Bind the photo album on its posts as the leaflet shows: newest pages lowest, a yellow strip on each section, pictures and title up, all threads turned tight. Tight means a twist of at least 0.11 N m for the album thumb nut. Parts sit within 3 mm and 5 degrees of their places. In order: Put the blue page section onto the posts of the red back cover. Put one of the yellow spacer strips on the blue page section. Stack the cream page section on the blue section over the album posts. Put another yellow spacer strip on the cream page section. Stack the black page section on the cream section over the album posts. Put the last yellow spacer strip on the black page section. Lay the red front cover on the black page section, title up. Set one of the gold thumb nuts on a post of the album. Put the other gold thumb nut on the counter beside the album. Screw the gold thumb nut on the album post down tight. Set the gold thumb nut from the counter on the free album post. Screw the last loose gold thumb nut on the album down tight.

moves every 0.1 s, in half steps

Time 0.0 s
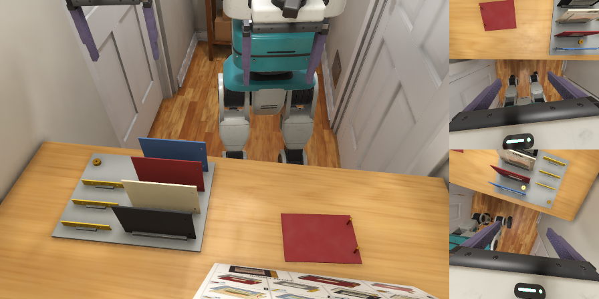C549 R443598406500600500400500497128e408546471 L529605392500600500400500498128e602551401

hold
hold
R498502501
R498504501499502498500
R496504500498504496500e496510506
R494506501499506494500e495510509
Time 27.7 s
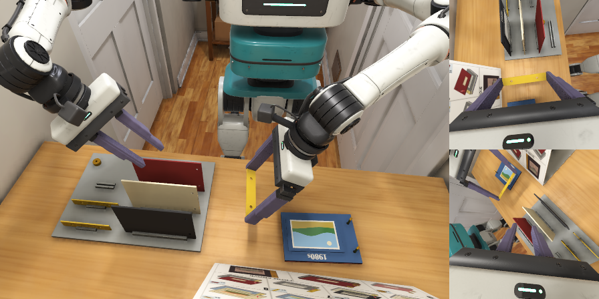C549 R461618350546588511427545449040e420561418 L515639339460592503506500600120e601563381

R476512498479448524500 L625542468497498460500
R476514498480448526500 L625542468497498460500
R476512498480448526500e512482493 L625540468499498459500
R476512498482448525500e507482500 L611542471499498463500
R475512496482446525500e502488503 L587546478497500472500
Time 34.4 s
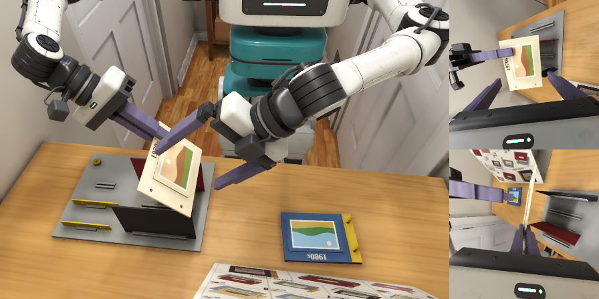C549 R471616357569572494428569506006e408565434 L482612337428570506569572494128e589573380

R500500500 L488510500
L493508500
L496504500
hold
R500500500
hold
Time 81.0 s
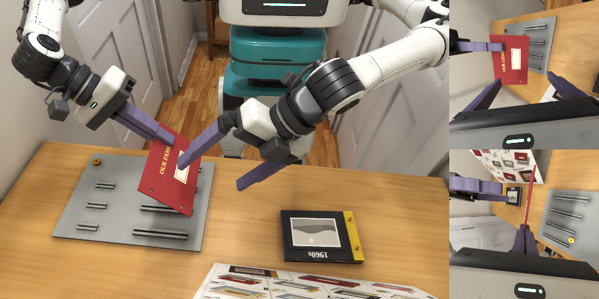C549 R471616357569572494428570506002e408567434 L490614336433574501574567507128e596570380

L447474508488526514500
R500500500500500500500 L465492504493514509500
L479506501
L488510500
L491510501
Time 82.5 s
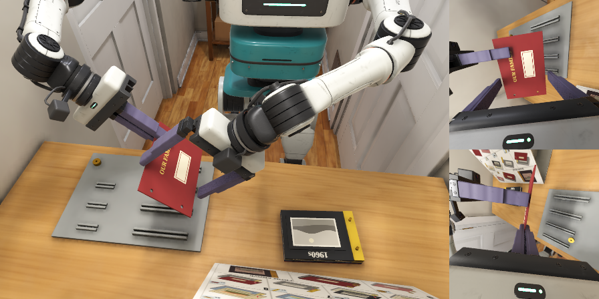C549 R471616357569572494428569506002e408567434 L473621338428569506569572494128e580577382

L497504499
L500500500
hold
L500500500500500500491
hold
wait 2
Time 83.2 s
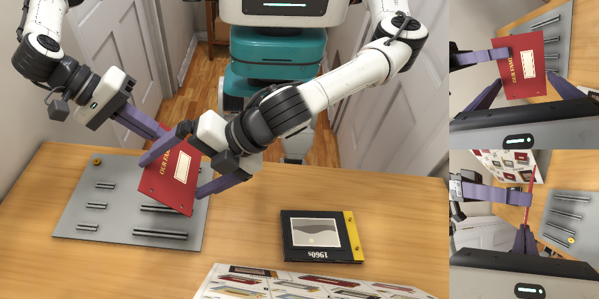C549 R471616357569572494428570506002e408567434 L473621338428569506569572494120e579577382

L500500500499500498491
hold
hold
hold
R500500500501500502538
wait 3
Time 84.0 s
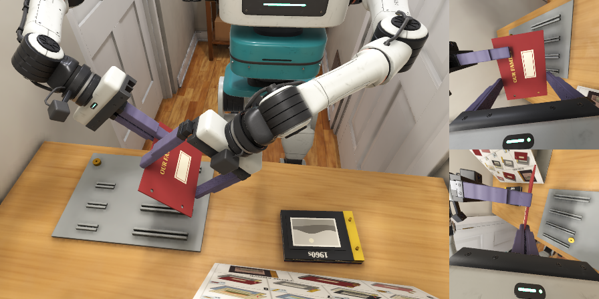C549 R471616357569572494428570506003e408567434 L473621338428569506569572494119e579577382

hold
R500500500500500500500
L502500499
hold
R494496501 L511510498
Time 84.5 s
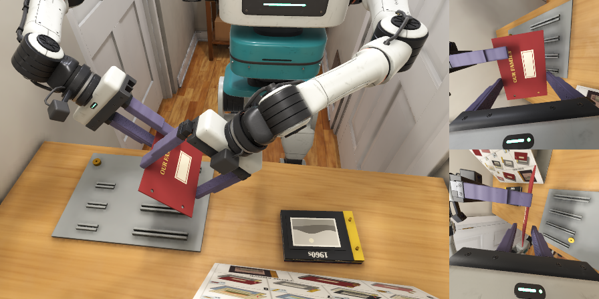C549 R471616357569572494428569506040e408567434 L473621338429570506569572494119e579577382

R485486502 L527526498502498499500
R480482502499500503500 L550536494506486494500
R477490504499498505500 L573540489513468487500
R476504510500496512500 L585536487518456483500
R472524516499494522500e500486504 L587532486520452479500e556452500
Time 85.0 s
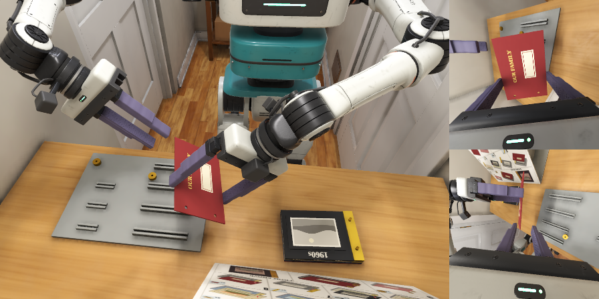C549 R466614358566575495425566505040e407567435 L488630336434575497574566515119e595576380

R473538521500492528500 L585530487521450476500e540446504
R473546521500492531500 L586530488521448476500
R476552522500492531500 L587530490521450476500
R476554522499492533500 L589530489521450476500
R476554522499490533500 L589530489521448476500
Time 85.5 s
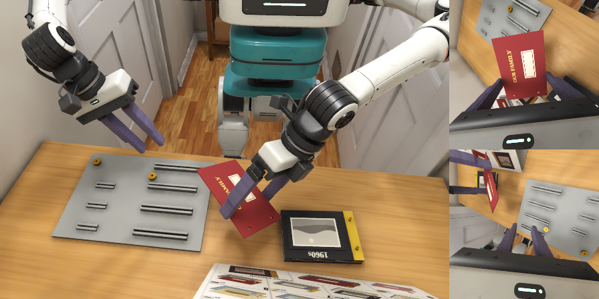C549 R458627364542591498409542498040e407564437 L512639332456589486567543561119e603563381

R477554520499490533500 L588530492522448478500
R477556520500492531500 L586528493522450478500
R477554520500492531500 L586528493521450476500
R479554519500492531500 L586528493519448477500
R481554518499492529500e508496486 L587528495519448477500
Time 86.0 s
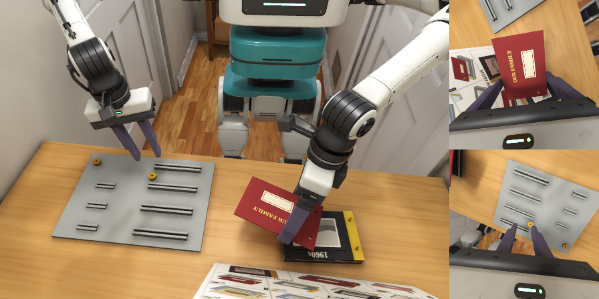C549 R452642369514599500401514489040e408564435 L536647330483598489534516593119e604559382

R483550515500494523500e506496490 L581532496519452477500
R487540510500496516500e504500491 L571540498517460481500
R492534507501496509500e504504491 L550544498512472486500
R498530504 L523542500506486494500
R498526501 L505532501
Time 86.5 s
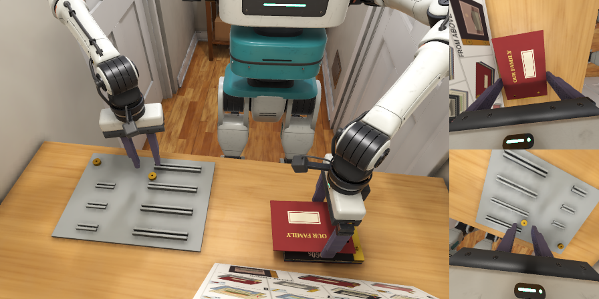C549 R449653372500600500401500485040e409565432 L552657330499600500504500600119e601564381

R498522501 L500514500
R500518500
R502514499
R500510500
hold
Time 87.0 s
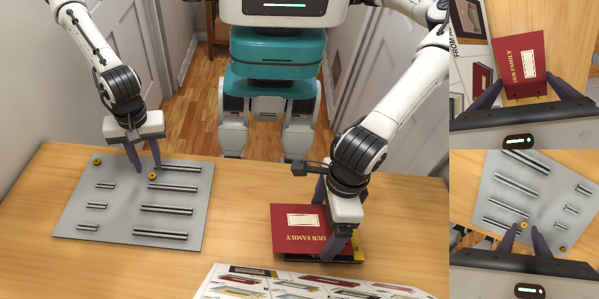C549 R449658372500600500401500485040e410566431 L552659330499600500504500600119e601565381

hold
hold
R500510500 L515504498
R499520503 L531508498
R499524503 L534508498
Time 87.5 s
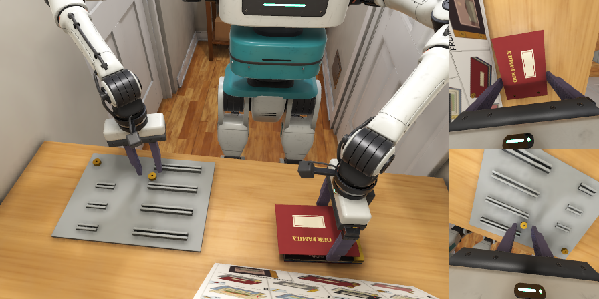C549 R449661372501600500401501485040e410567431 L556660329499600499504501600119e604565381

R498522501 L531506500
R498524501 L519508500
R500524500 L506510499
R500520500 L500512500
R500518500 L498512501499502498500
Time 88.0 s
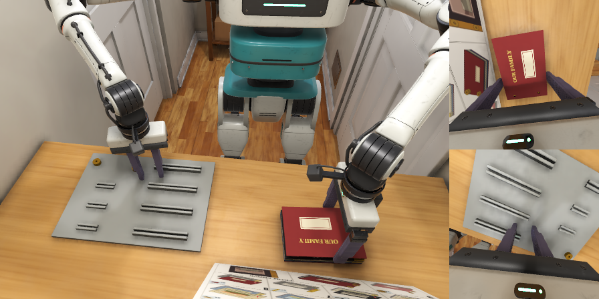C549 R449667373500600500401501485040e410570430 L559663329499600500504501600119e607566381

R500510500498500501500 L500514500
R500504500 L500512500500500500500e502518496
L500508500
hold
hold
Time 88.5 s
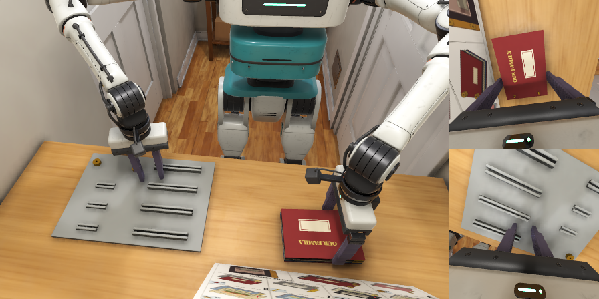C549 R449668373500600499401500485040e410570429 L559665329500600499505501600119e607569381

R500484500
R500466500
R500454500
R500452500
R500456500
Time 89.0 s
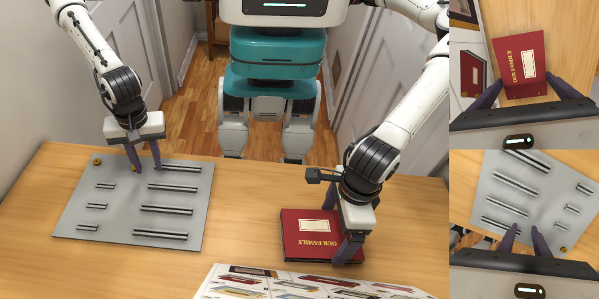C549 R449658373500600499401500485040e409568432 L559665329499600499505501600119e607569381

R500468500
R500490500
R500510500
R500518500
R500514500
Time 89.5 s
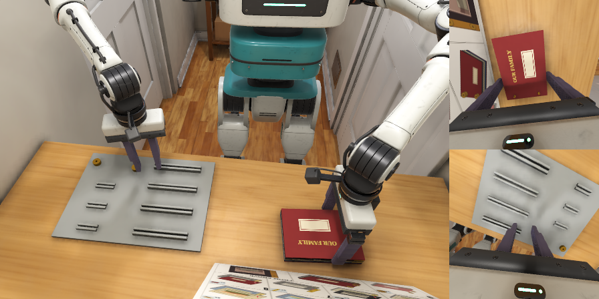C549 R449658373500600500401500485040e409567432 L559665329500600499505501600119e607569381

hold
R500502500
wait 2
R495500503500486500500
R491502505500470500500
R486504508500458500500
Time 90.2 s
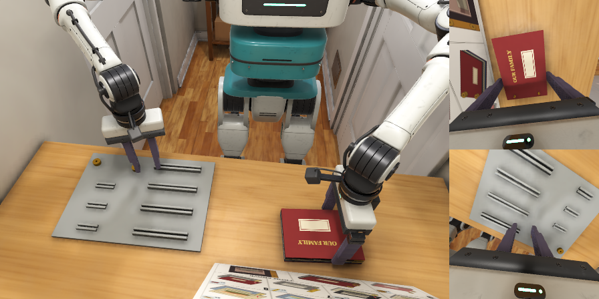C549 R448658373500600499403500474040e408568433 L559665329499600499505501600119e607569381

R483504510500448500500e494502513
R481504511500444500500e493500516
R480504510500442500500e493502516
R480504510500442500500
R481504511501442502500
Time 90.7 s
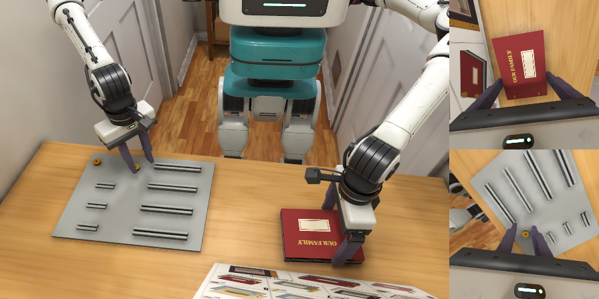C549 R443659376500600500429500429040e406569438 L559665329499600499505501600119e607569381

R481506511501442502500
R480506510500442500500
R481504511500442500500
R483506510500446500500
R486516508500458500500
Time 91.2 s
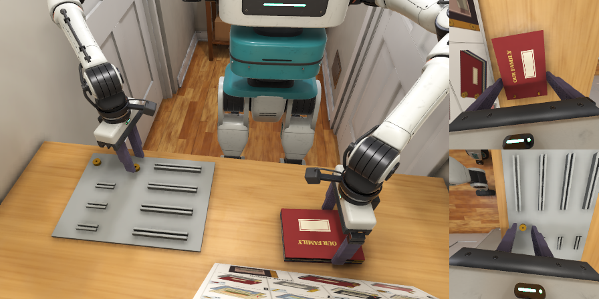C549 R438661379500600500476500403040e404572442 L559665329499600499505501600119e607569381

R490526506500472500500
R495532503500486500500
R500532500
R502520499
R500506500
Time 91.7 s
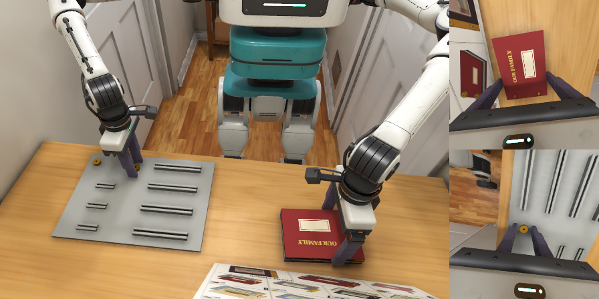C549 R437668380500600500489500401040e404574442 L559665329500600499505501600119e607569381

hold
hold
hold
R500500500498500501460 L500500500500500500510
hold
R500500500500500500500
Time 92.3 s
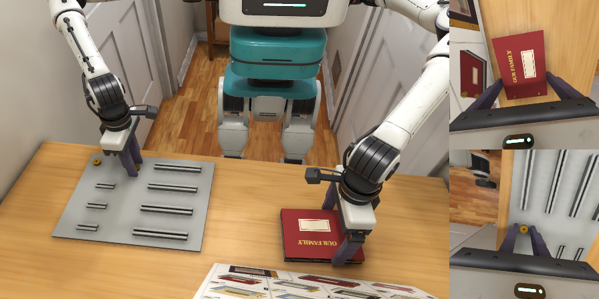C549 R437668380500600499489499401023e404574442 L559665329500600499505501600119e607569381

hold
hold
hold
R500492500 L500496500
R502468499 L500488500
R514448492 L500480500
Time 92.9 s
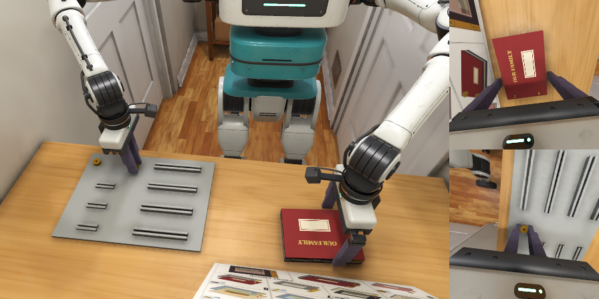C549 R437665379500600499489499401021e404573443 L559664329499600499505501600128e607568381

R545444473 L501478502
R577452454 L503478501
R600474441 L506478499502500499500
R610494435 L509476499
R615500432e575486395 L509474499
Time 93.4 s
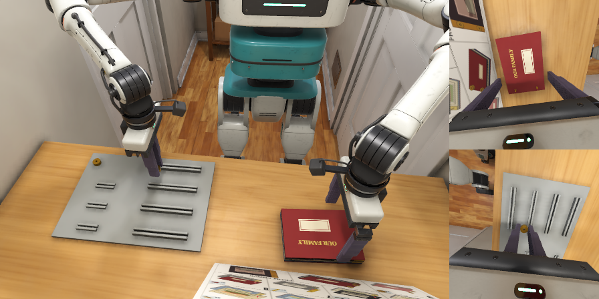C549 R458655367499600500489500401021e414568424 L560657329500600500505500600128e609565382

R617500430e581488405 L512476500500506500500
R617500430e590498412 L518484499500524500500
R615500431e595508420 L524492497500540500500
R615500431e601508431 L527494498500546500500
R616500429e610510439 L528496500500548500500
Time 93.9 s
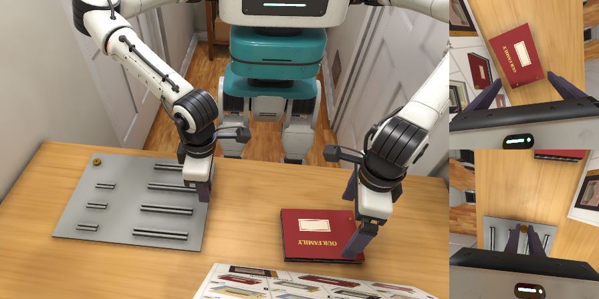C549 R490655348500600501489501401021e440568400 L566653329500600500530500595128e613563383

R614498430 L525496499500548500500
R609504433 L521496499500548500500
R597520440 L518498499502546499500
R576538452 L516500500501540497500
R539554472 L509500499500522500500
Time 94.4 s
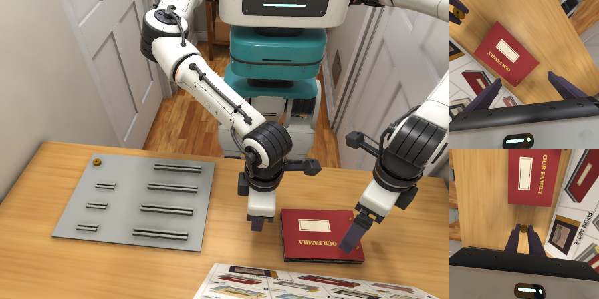C549 R518660332500600501489501401021e473577390 L571653329500600500568500574128e618564384

R507558489e524532497
R494546494e504518502 L498500501500500500500
R496528498
R497512499 L500500500
hold
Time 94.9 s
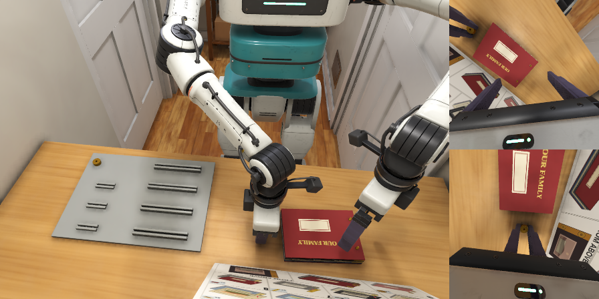C549 R520670331500600500489500401021e477583390 L572653329500600500570500572128e618564384

hold
hold
R500500500500500500519 L500500500500500500460
L500500500500500500460
R500500500 L500500500500500500460
hold
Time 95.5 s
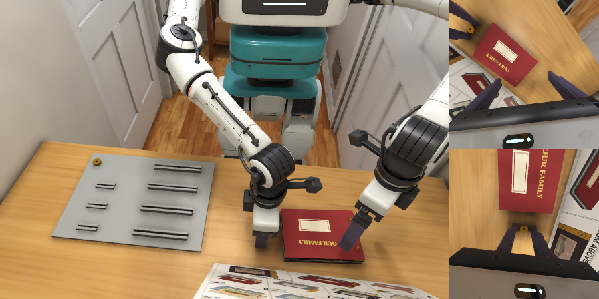C549 R519670331500600500489500401040e476583390 L572653329500600500570500572128e618564384

hold
L500500500500500500460
L500500500500500500460
L500500500500500500471
hold
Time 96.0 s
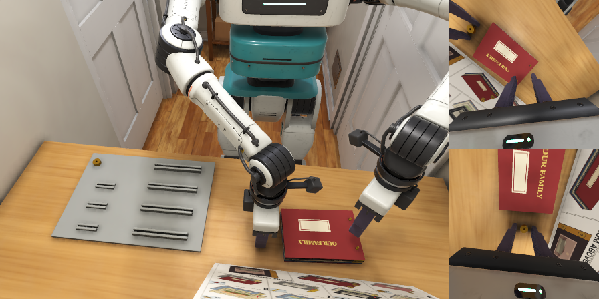C549 R519670331500600500489500401040e476583390 L572653329500600500570500572040e618564384

hold
R500492500
R500472500
R498446501
R493420504
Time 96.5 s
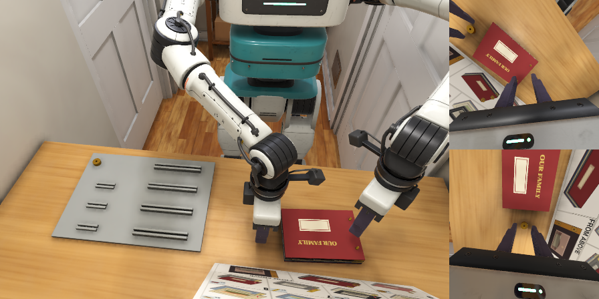C549 R519661331500600499489499401040e475579389 L572653329500600500570500572040e618564384

R478412511
R442434528e424446513
R408462545e393452524
R390484554
R387496556
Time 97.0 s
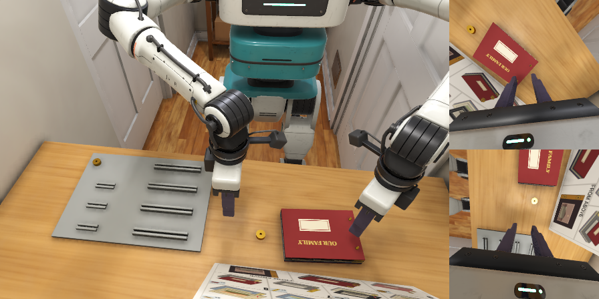C549 R498648341500600499489499401040e452567395 L572652329500600500570500572040e618564384

R387502556
R385502557e400488562
R385502557
R385500557
R385500557
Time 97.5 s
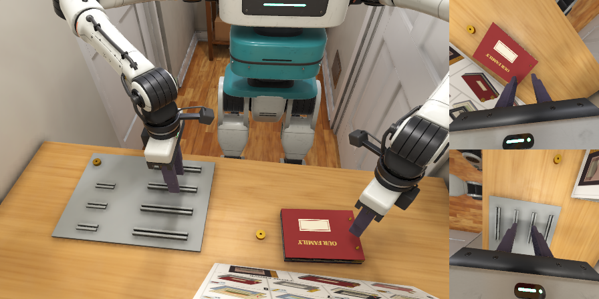C549 R467648356500600499489499401040e424565413 L572653329500600500570500572040e618564384

R385500557e430506581 L493500500500504500500
R387500556e437506586 L469500502500510500500
R387500556e445510588 L439502504500516500500
R387502556 L407502504499520498500
R387500556 L382502505499520498500
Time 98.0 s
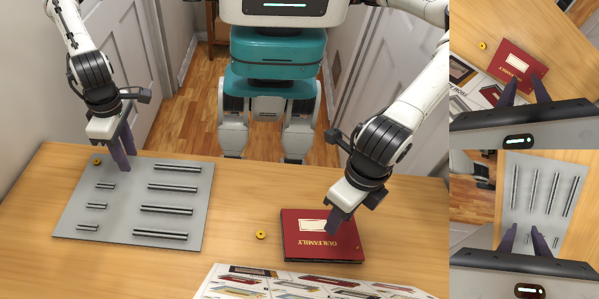C549 R436648371500600499489499401040e406569437 L556653329500600500578500562040e609565381

R387500556 L370502505500520500500
R390502554 L370504505500520500500
R397506550 L372504504498520501500
R415516541 L388508504498520501500
R450530525 L423514504498520501500
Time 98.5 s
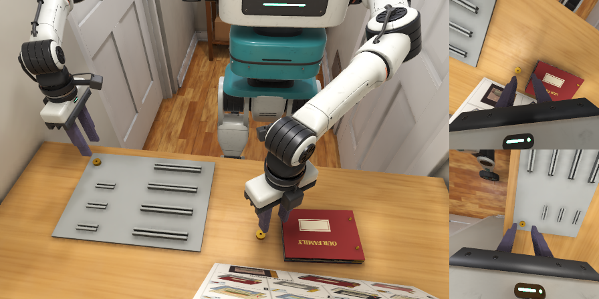C549 R409651385501600499489499401040e400575458 L523654331500600501589499546040e577573382

R480536510 L458522500498518501500
R496530500 L485524498
R500522500 L496520498
R502516499 L501516497
R500512500 L500512500
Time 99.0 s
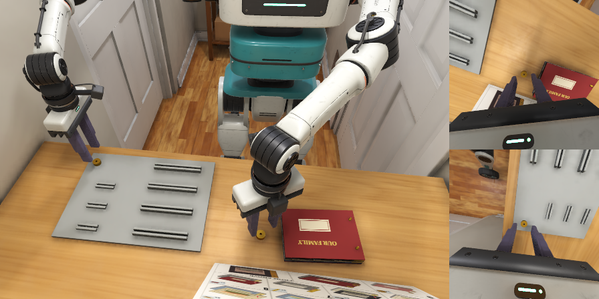C549 R408658385500600500489500401040e400577459 L519660331500600500591500540040e570579385

R500506500
hold
hold
L499514498
L499528498
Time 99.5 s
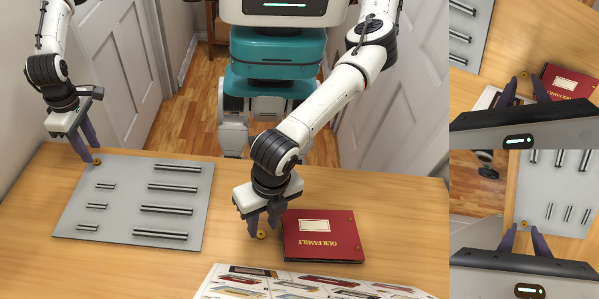C549 R408658385500600500489500401040e400577459 L519662331500600500591500541040e570580385

L500534500
L500532500
L500530500
L500524500
L500514500
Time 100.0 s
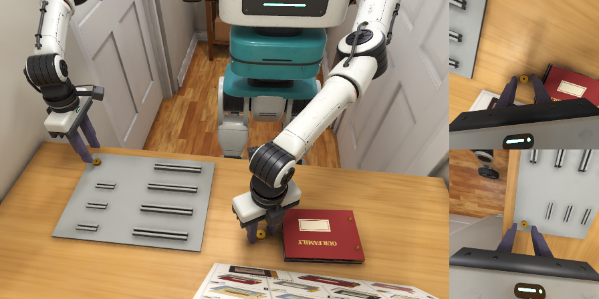C549 R408658385500600500489500401040e400577459 L519670331500600500591500541040e568585386

hold
L500500500
hold
L500500500500500500474
L500500500
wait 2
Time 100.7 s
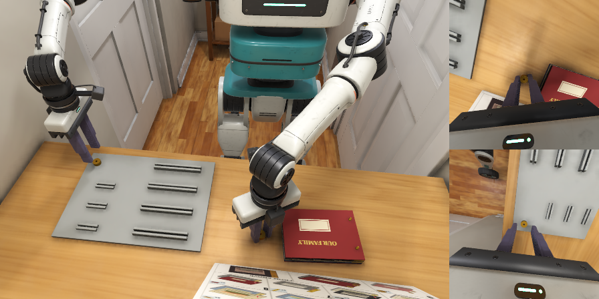C549 R408658385500600500489500401040e400577459 L519670331500600500591500541021e568586386

hold
hold
L500496500500500500492
L500478500
L502456499500494500500
L514438496500462500500
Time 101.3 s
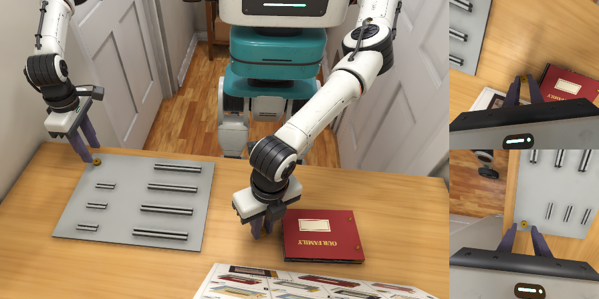C549 R408658385500600500489500401040e400577459 L519664331500600499589500545021e569582385

L531434493500426500500
L567454488501410502500
L599480483503406501500e587458481
L613494479503406501500
R500502500 L613498479500408500500
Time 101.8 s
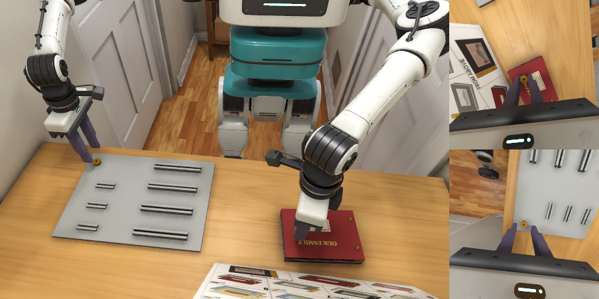C549 R408658385500600500489500401040e400577459 L542655326500600500524500597021e589570380

R500514500 L610500481500408500500
R500524500 L599502483502406499500
R500526500 L567512488502406499500
R500522500 L535520493500414500500
R500520500 L512516497500448500500
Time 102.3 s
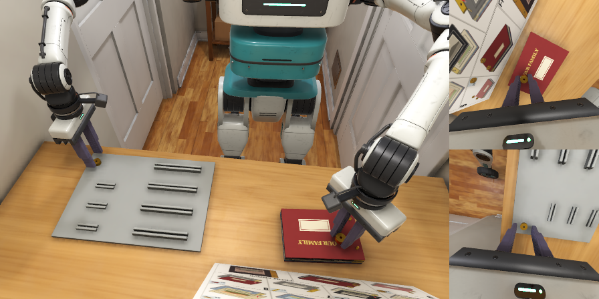C549 R408664385500600500489500401040e400577458 L561658323500600500445500583021e604567381

R500520500 L503504498500482500500
R500520500
R500518500 L500500500
R500512500
R500504500e501492497 Le500500500
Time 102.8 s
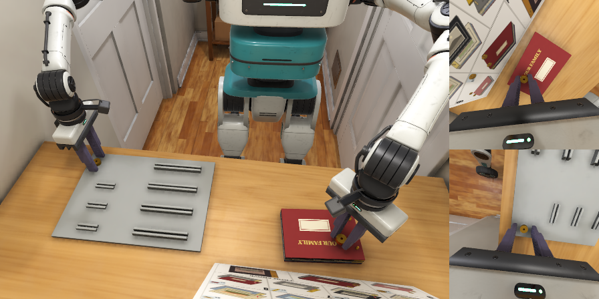C549 R408668385500600500489500401040e400578456 L561658323500600500442500582021e604568381

hold
hold
hold
R500500500500500500460 L520504495
L541508490
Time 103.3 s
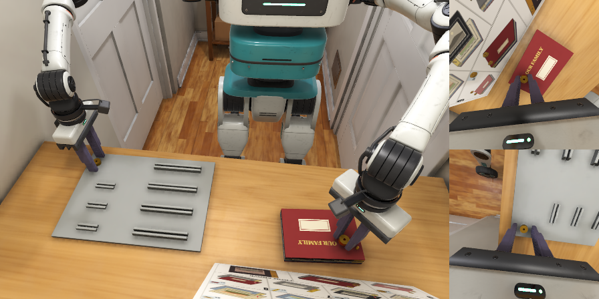C549 R408668385500600500489500401040e400577456 L564659322500600500442500582021e605568381

L547510489
L541508490
L522508494
L508508498
L500508500
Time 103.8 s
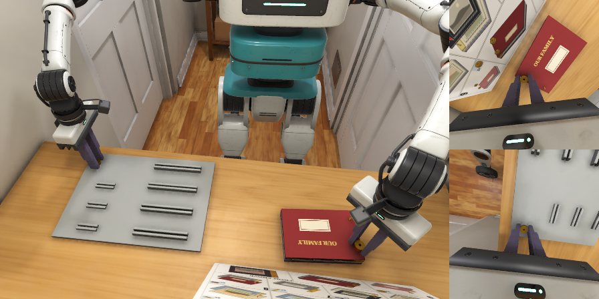C549 R408668385500600499489499401020e400577456 L571661320500600500442500582021e609570381

L498508501
L498508501
L500506500
hold
hold
